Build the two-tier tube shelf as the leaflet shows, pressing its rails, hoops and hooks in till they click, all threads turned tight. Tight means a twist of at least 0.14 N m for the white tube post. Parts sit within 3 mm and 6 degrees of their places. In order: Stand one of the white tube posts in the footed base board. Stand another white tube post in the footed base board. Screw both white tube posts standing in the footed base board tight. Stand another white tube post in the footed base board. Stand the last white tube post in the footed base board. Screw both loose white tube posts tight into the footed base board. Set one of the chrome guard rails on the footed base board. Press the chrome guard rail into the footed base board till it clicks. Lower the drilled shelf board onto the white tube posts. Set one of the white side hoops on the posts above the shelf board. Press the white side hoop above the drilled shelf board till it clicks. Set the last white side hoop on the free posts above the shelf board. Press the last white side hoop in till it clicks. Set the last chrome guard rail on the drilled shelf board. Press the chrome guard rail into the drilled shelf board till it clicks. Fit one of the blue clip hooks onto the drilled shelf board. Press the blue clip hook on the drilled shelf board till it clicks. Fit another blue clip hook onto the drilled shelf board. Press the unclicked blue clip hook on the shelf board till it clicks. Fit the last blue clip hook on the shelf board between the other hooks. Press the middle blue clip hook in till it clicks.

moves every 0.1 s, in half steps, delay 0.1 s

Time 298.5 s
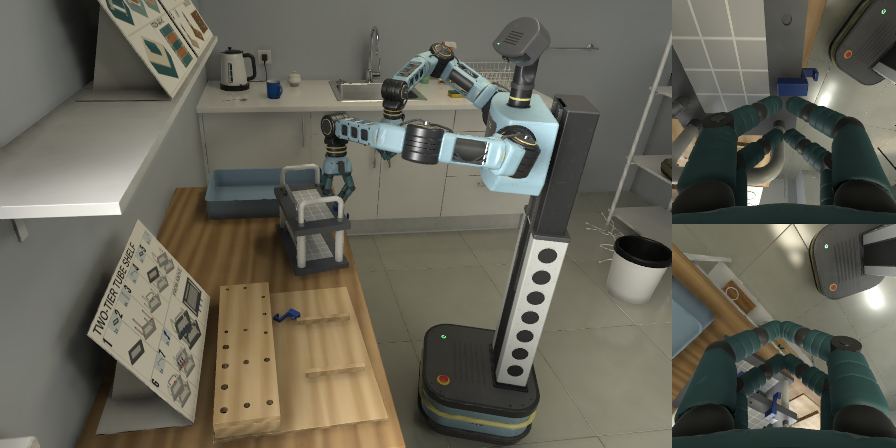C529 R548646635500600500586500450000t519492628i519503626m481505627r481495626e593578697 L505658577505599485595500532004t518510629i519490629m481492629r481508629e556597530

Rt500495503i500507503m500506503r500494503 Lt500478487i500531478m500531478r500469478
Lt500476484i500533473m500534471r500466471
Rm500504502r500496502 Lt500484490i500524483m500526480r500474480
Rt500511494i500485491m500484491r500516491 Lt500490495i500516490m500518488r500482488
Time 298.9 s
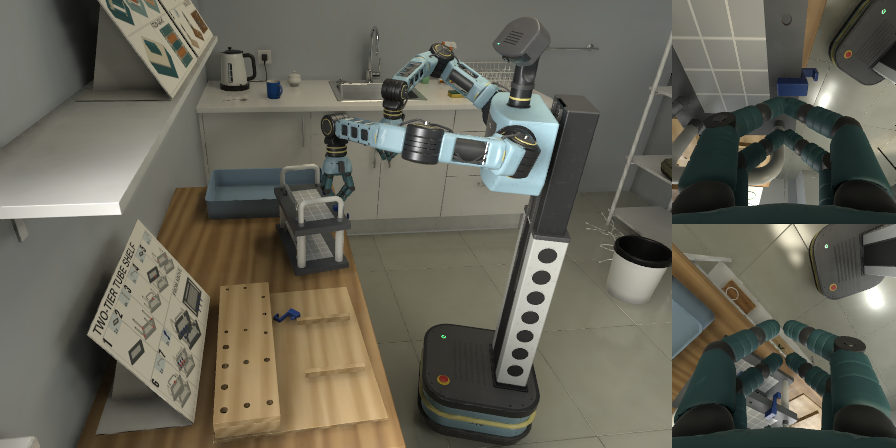C529 R548646635500600500586500450005t519488630i519509628m481510629r481490629e593578697 L505658577505599485595500532000t518505626i519495627m481495627r481505627e556597530

Rt500523485i500469477m500468476r500532477 Lt500497498i500507496m500509494r500491494
Rt500526483i500466472m500466471r500534472 Lt500503502i500498501m500500499r500500499
Rt500517490i500476483m500475482r500525482 Lt500506503i500493503m500495502r500505502
Rt500511494i500484490m500483489r500517489
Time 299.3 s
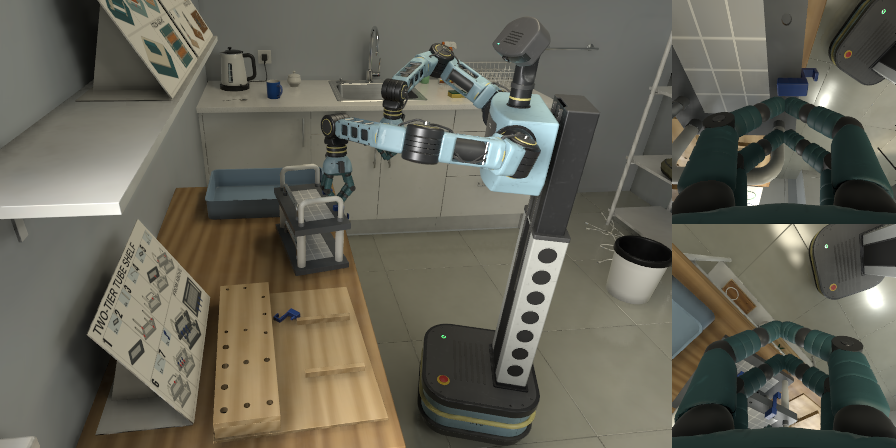C529 R548646635500600500586500450000t519493627i519503625m481505626r481495626e593578697 L505658577505599485595500532000t518508629i519492628m481493628r481507628e556597530

Rt500505498i500492496m500492495r500508495 Lt500495498i500506497m500507496r500493496
Rt500498501i500501501m500501500r500499500 Lt501482490i500525485m500525484r500475484
Rt500495503i500506504m500505503r500494503 Lt501474483i500535472m500535471r500465471
Rt500496502i500506503 Lt500481488i500527479m500529478r500471478
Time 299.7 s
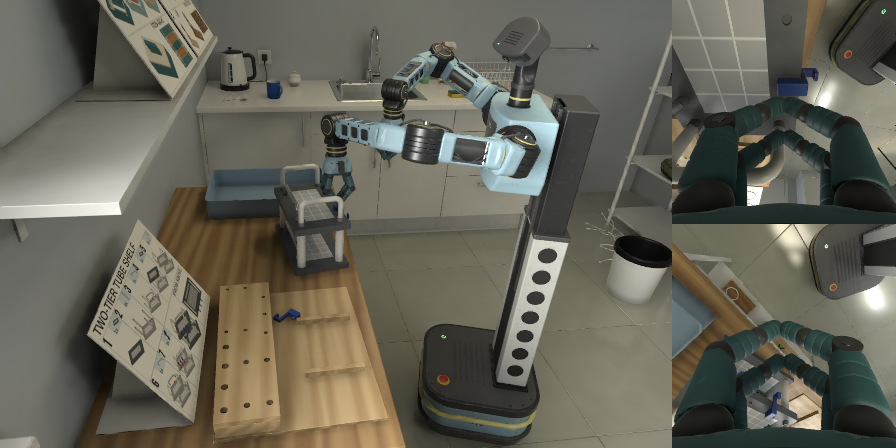C529 R548646635500600500586500450000t519490629i519505627m481507627r481492627e593578697 L505658577505599485595500532000t519505627i519495626m481495627r481505627e556597530

Ri500504502 Lt500488493i500519487m500521486r500479486
Rt500512494i500484491m500484491r500516491 Lt500494497i500511494m500513493r500488493
Rt500523486i500469477m500468477r500532477 Lt500501500i500501499m500504498r500497498
Rt500525483i500467471m500466471r500534471 Lt500506503i500492503m500494503r500506503
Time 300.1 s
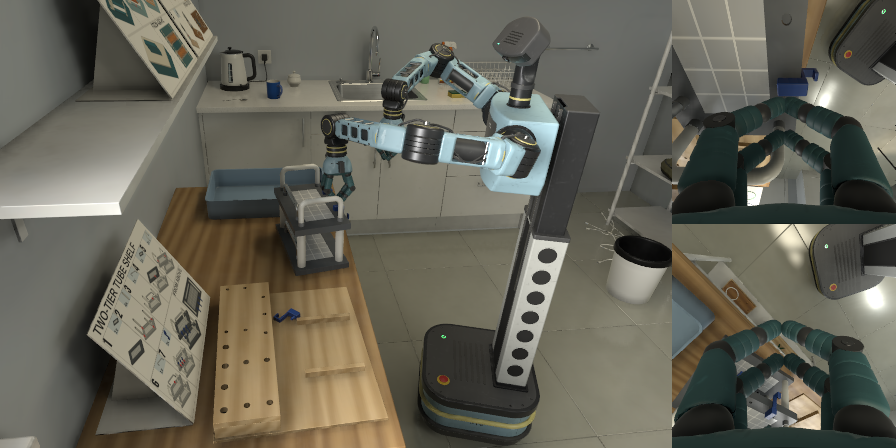C529 R548646635500600500586500450000t519493628i519503626m481505627r481494627e593578697 L505658577505599485595500532000t519506627i519495626m481495627r481506627e556597530

Rt500517490i500476482m500475482r500525482 Lt500506502i500492503m500494502
Rt500511494i500484490m500483489r500517489 Lt500504502r500504502
Rt500505498i500493496m500492495r500508495 Lt500489495i500515492m500515491r500484491
Rt500498501i500502501m500501501r500499501 Lt500477487i500531479m500531478r500469477
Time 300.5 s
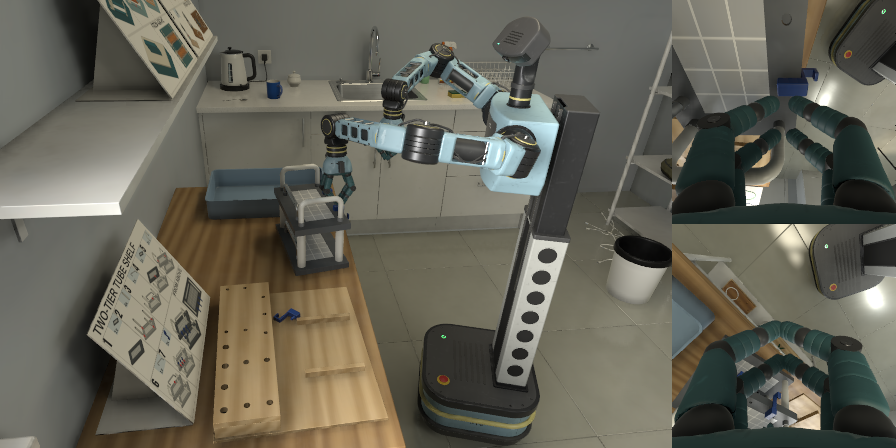C529 R548646635500600500586500450000t519492628i519503626m481505627r481494626e593578697 L505658577505599485595500532002t519509629i519491628m481492627r481507628e556597530

Rt500495503i500507503m500506503r500495503 Lt500475484i500535473m500534473r500466472
Lt500482488i500527480m500528478r500472478
Rt500503499i500496499m500497498r500503498 Lt500488493i500519488m500521486r500480486
Rt500517491i500477487m500478486r500522486 Lt500494497i500511494m500513493r500488492
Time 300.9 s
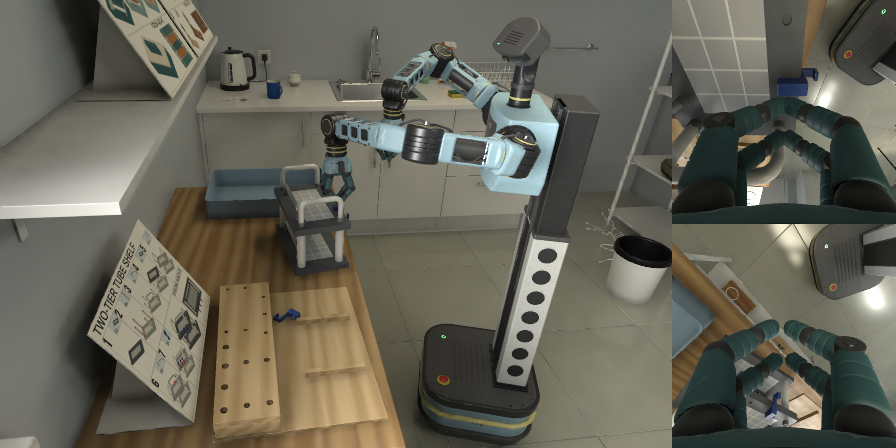C529 R548646635500600500586500450002t519489630i519507628m481509629r481491628e593578697 L505658577505599485595500532000t519505627i519496626m481495626r481505626e556597530

Rt500527483i500465472m500465472r500535472 Lt500499500i500502499m500504498r500496498
Rt500522485i500470475m500470475r500530475 Lt500506503i500492504m500494503r500506503
Rt500516490i500478483m500477483r500523484 Lt500506503i500491504m500493503r500506503
Rt500510495i500486491m500485491r500514491 Lt500503501i500497501m500498501r500502501
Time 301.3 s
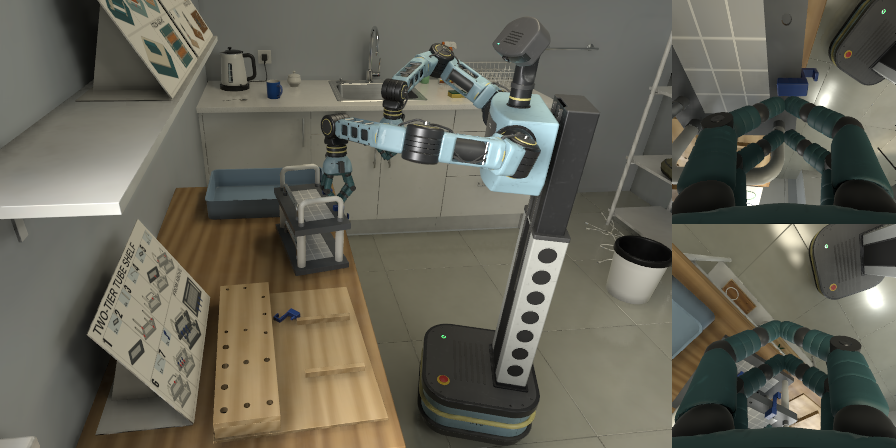C529 R548646635500600500586500450000t519493628i519502626m481505626r481495626e593578697 L505658577505599485595500532004t519510629i519490628m481491628r481509628e556597530

Rt500504499i500495497m500494497r500506497 Lt500488493i500518489m500518489r500482489
Rt500497502i500504502m500503502r500496502 Lt500476485i500533476m500533476r500467475
Rt500495502i500507503m500506503r500494503 Lt500477485i500531475m500532474r500468473
Lt500485491i500521485m500523483r500476483
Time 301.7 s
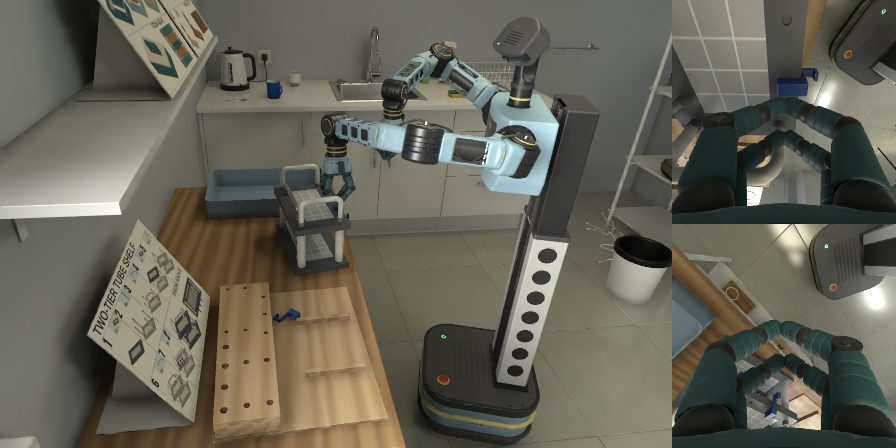C529 R548646635500600500586500450000t519490630i519506627m481508628r481492628e593578697 L505658577505599485595500532000t519505626i519496625m481495626r481505626e556597530

Rt500505498i500494497m500493497r500507497 Lt500491495i500513492m500515490r500484490
Rt500518490i500475484m500475484r500525484 Lt500498499i500504498m500507496r500493496
Rt500527482i500464471m500464471r500536471 Lt500504502i500495502m500497501r500502501
Rt500522486i500471476m500470476r500531476 Lt500507503i500491504m500493503r500507503
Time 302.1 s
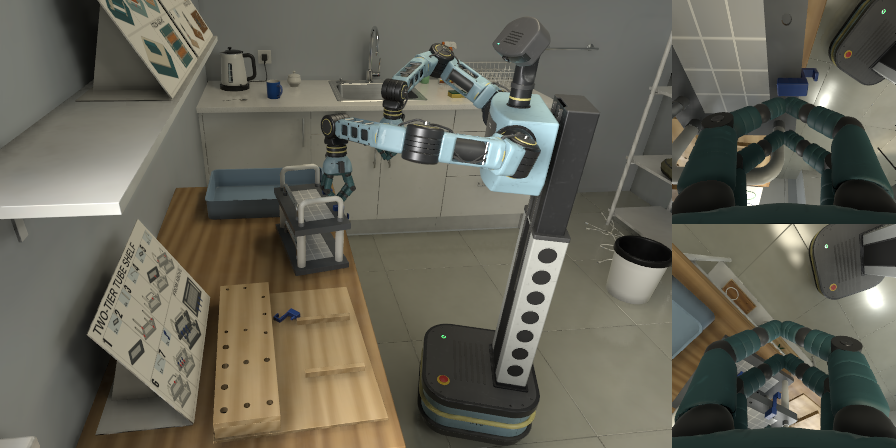C529 R548646635500600500586500450000t519493628i519503626m481505626r481495626e593578697 L505658577505599485595500532000t519507627i519494626m481494626r481506626e556597530

Rt500515491i500478484m500477484r500523484
Rt500509495i500486491m500485491r500515491 Lt500496499i500504499m500506498r500494498
Rt500503499i500495497m500494497r500506497 Lt500482491i500524486m500524485r500475485
Rt500497502i500505502m500503502r500496502 Lt500473483i500536472m500536471r500464471
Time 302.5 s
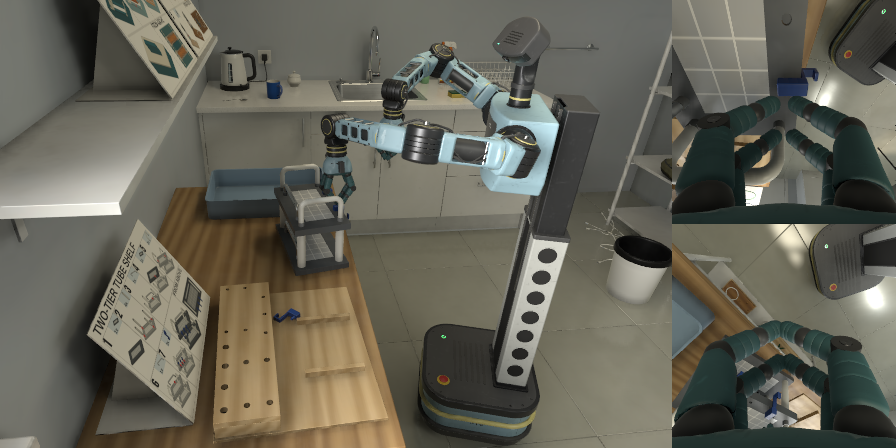C529 R548646635500600500586500450000t519492628i519503626m481505627r481494626e593578697 L505658577505599485595500532000t519506627i519494626m481494626r481505627e556597530

Rt500496503i500507503m500505503r500494503 Lt500479486i500529476m500531474r500469474
Rt500496502m500504502 Lt500486491i500521485m500524483r500476483
Rt500506497i500492496m500491495r500509496 Lt500492496i500513492m500516491r500484490
Rt500519489i500474484m500474483r500527483 Lt500498499i500505497m500507496r500493496
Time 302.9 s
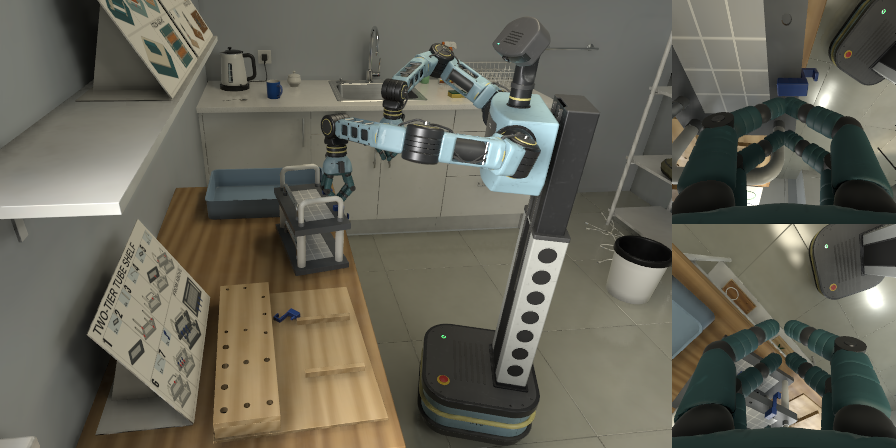C529 R548646635500600500586500450001t519490630i519507628m481508628r481491628e593578697 L505658577505599485595500532000t519506627i519496625m481495626r481505626e556597530

Rt500527482i500464471m500465471r500536471 Lt500504502i500496502m500498501r500502501
Rt500520487i500472479m500471478r500529478 Lt500507503i500491504m500493503r500506503
Rt500514492i500481487m500479486r500521486 Lr500506503
Rt500508496i500489493m500488492r500513492 Lt500492497i500510495m500512494r500488494
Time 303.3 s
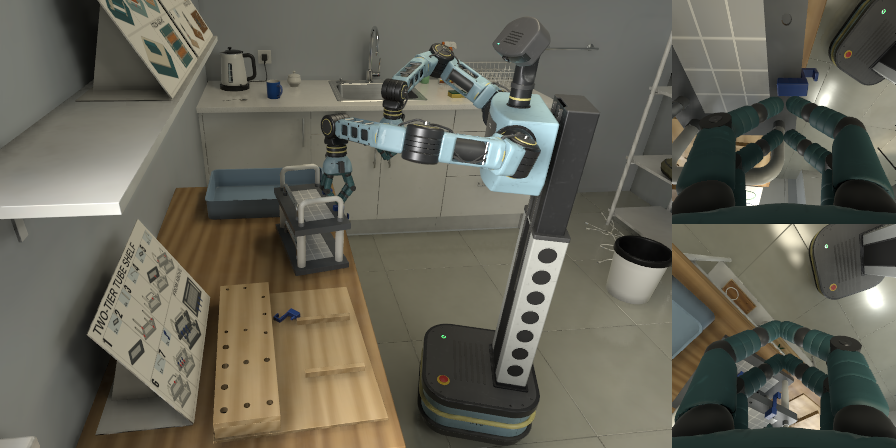C529 R548646635500600500586500450000t519493628i519502626m481505627r481495627e593578697 L505658577505599485595500532007t519512629i519489628m481490628r481510629e556597530

Rt500501500i500498499m500497498r500504498 Lt500479488i500529481m500530480r500471480
Rt500495502i500506503m500505502r500495502 Lt500474483i500535473m500535472r500465471
Ri500506503 Lt500482488i500526480m500528478r500471477
Lt500488493i500518488m500521486r500479485
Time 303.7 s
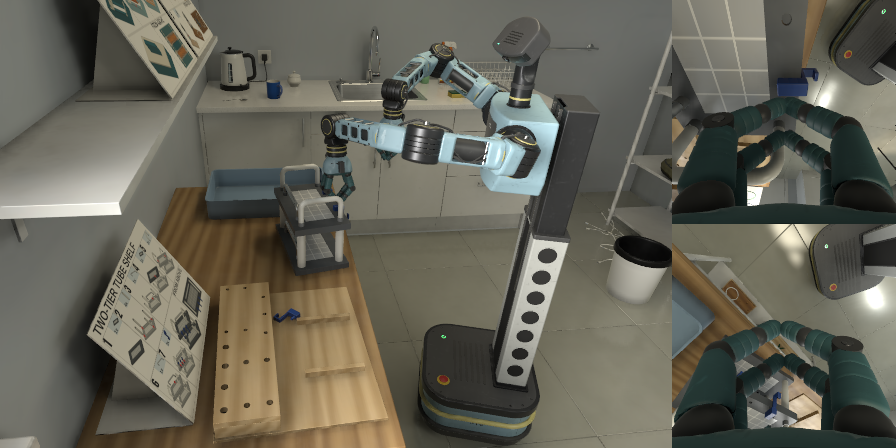C529 R548646635500600500586500450002t519489630i519506628m481508628r481491628e593578697 L505658577505599485595500532000t519505626i519496625m481496626r481505626e556597530

Rt500510496i500488494m500487494r500513494 Lt500494497i500510494m500513492r500487492
Rt500522488i500471480m500471481r500529481 Lt500500501i500501499m500504498r500496497
Rt500526483i500465471m500466472r500534472 Lt500506503i500492504m500494503r500505502
Rt500519488i500473479m500473479r500527479 Lt500507503i500491504m500493503r500506503
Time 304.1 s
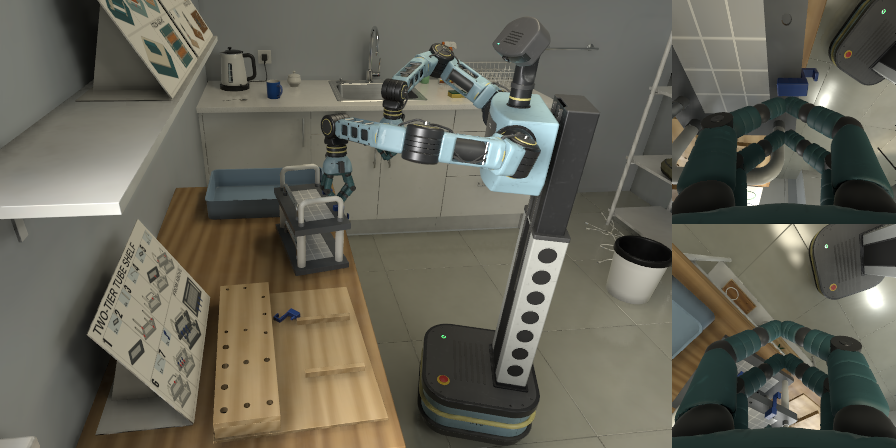C529 R548646635500600500586500450000t519493628i519503626m481504627r481495627e593578697 L505658577505599485595500532000t519508628i519493626m481494627r481507627e556597530

Rt500513493i500482487m500481487r500519487 Lt500501500i500498501m500499500r500499500
Rt500506497i500490494m500490494r500511494 Lt500487492i500518489m500519488r500480488
Rt500500501i500499499m500499499r500501499 Lt500475484i500533475m500534474r500466474
Rt500495502i500506502m500506502r500495502 Lt500478486i500530476m500531474r500469474
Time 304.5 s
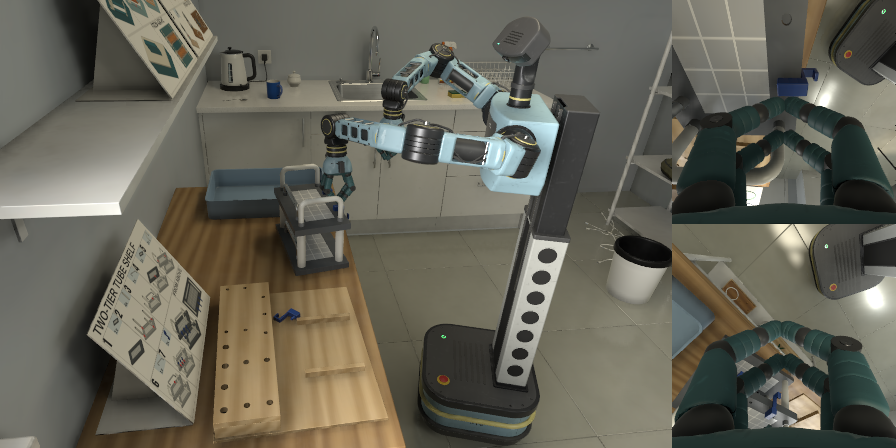C529 R548646635500600500586500450000t519492628i519504626m481506627r481494627e593578697 L505658577505599485595500532000t519505626i519495625m481495626r481505626e556597530

Rt500496502m500505502r500495502 Lt500485491i500522484m500525481r500475481
Ri500504502 Lt500491496i500514492m500517489r500483489
Rt500509496i500487494m500487494r500513494 Lt500497499i500506497m500508495r500491495
Rt500521488i500471481m500471481r500529481 Lt500503502i500497502m500499500r500501500
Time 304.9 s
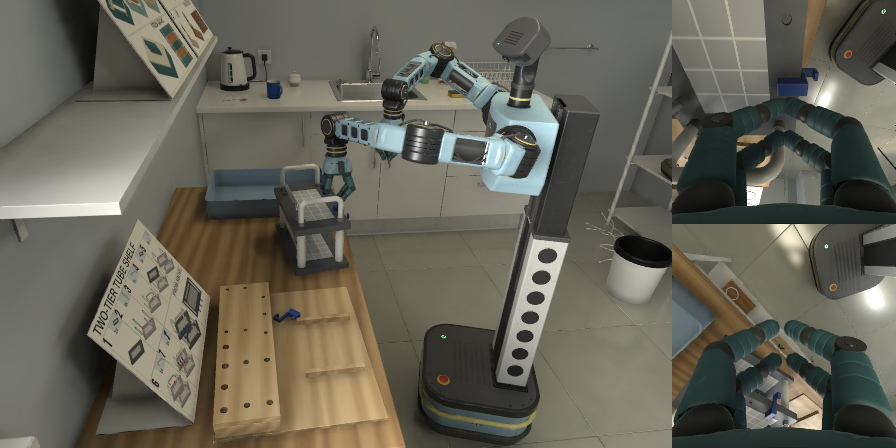C529 R548646635500600500586500450003t519489630i519508628m481510629r481490629e593578697 L505658577505599485595500532000t519506626i519495625m481495626r481505626e556597530

Rt500526483i500465472m500465472r500535472 Lt500507503i500490504m500493503r500507503
Rt500520488i500473480m500472479r500528479 Li500491504m500494503
Rt500514492i500481487m500480486r500520486 Lt500495498i500507497m500509496r500492496
Rt500508496i500490493m500488493r500512493 Lt500481490i500526484m500527483r500473483
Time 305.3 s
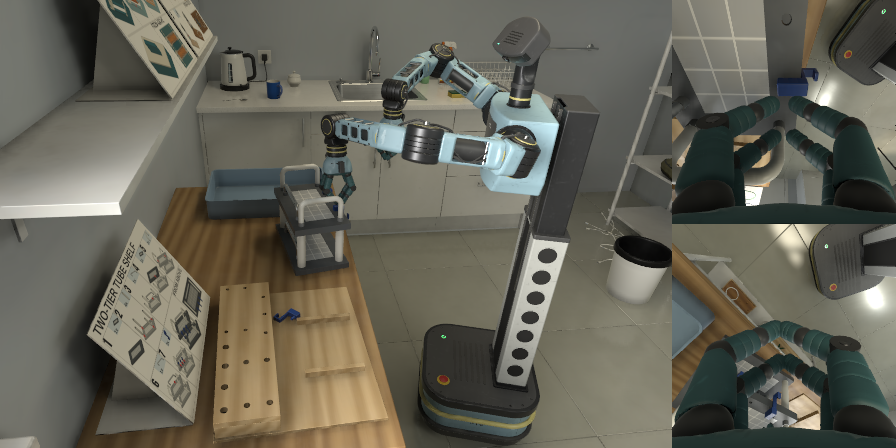C529 R548646635500600500586500450000t519493628i519502626m481505627r481495627e593578697 L505658577505599485595500532005t519511629i519489628m481491628r481509628e556597530

Rt500501500i500499499m500497499r500503499 Lt500474483i500536472m500535472r500464472
Rt500496502i500506502m500505502r500495502 Lt500480487i500528478m500530476r500469476
Rt500496502i500506503r500495502 Lt500487492i500520486m500523484r500477484
Rt500498501i500502502m500502501r500498501 Lt500493496i500512493m500515491r500485491
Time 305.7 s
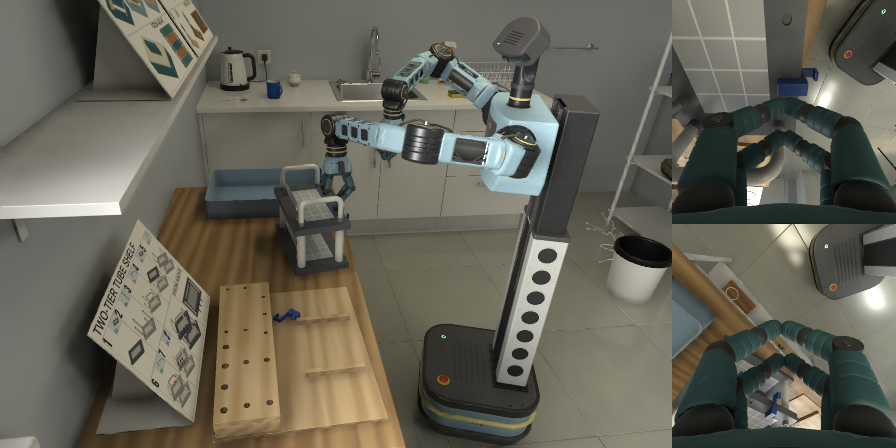C529 R548646635500600500586500450001t519489630i519507628m481508628r481491628e593578697 L505658577505599485595500532000t519505626i519496625m481495626r481505626e556597530

Rt500512493i500483490m500483490r500517490 Lt500499500i500503499m500507497r500494497
Rt500524485i500468476m500468476r500532476 Lt500505503i500494503m500497502r500503502
Rt500524483i500468472m500467472r500533472 Lt500507503i500490504m500493503r500507503
Rt500517490i500476482m500475482r500525482 Li500492503
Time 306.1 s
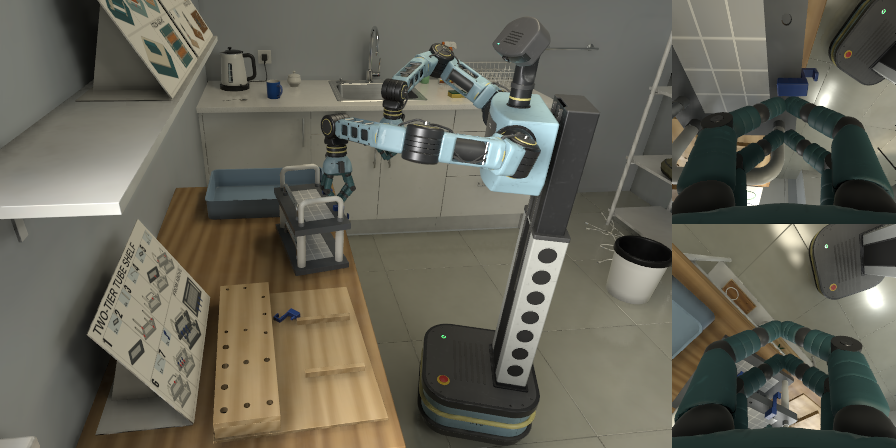C529 R548646635500600500586500450000t519493627i519503626m481504626r481495626e593578697 L505658577505599485595500532003t519510629i519491627m481492628r481508628e556597530

Rt500510494i500484489m500483489r500517489 Lt500490495i500513493m500514492r500486492
Rt500504499i500493496m500492496r500508496 Lt500477487i500531479m500531478r500469478
Rt500498502i500502501m500501501r500499501 Lt500475484i500534474m500535472r500465472
Rt500495503i500507503m500506503r500494503 Lt500482489i500526481m500528478r500471478
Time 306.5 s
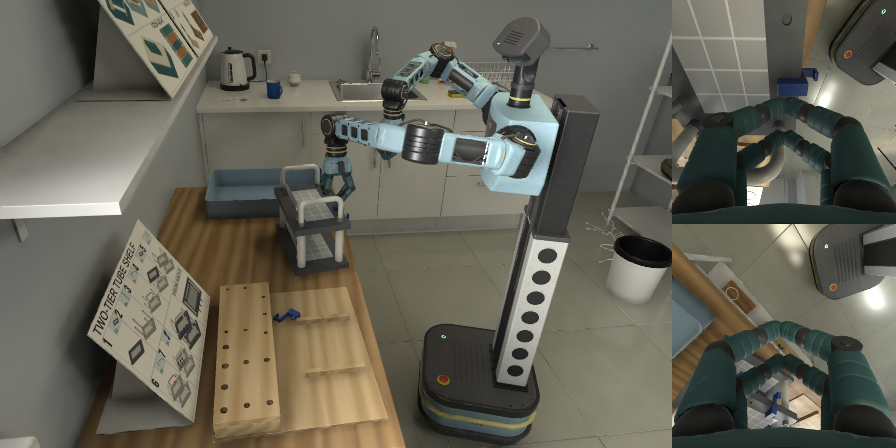C529 R548646635500600500586500450000t519491628i519504626m481506627r481494627e593578697 L505658577505599485595500532000t519505626i519496625m481495626r481505626e556597530

Rr500495502 Lt500488493i500518489m500521486r500479486
Rt500506497i500493497m500493496r500507496 Lt500494497i500509494m500513492r500487492
Rt500519489i500475484m500475483r500525483 Lt500500501i500501500m500504498r500496498
Rt500527482i500465471m500465471r500535471 Lt500506503i500491504m500494503r500505503
